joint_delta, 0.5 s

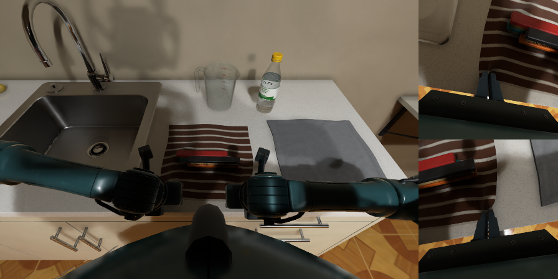R joints 49 35 -85 132 -153 98 89, 342 -92 926, 43 0 -90, 0 -100 0, 4. L joints 72 39 -106 133 -144 85 102, 349 113 926, 43 -1 -90, -1 -100 0, 5. Torso joints 481. Base. Head 0 48. Camera 108 0 1407, 67 0 -74, 0 -100 0

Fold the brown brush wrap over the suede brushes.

R500497500493505501498497 L498495499495502504500497 B500500500
